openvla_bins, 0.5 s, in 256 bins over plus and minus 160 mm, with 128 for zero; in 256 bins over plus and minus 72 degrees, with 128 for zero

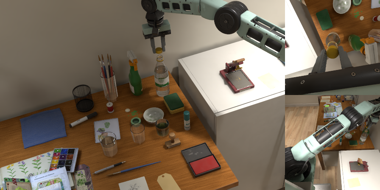R 69 -195 2026, 12 80 59, -97 21 -9, 30. Camera 2241, -10 -73 -68

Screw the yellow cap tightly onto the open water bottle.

129 134 134 128 126 126 2
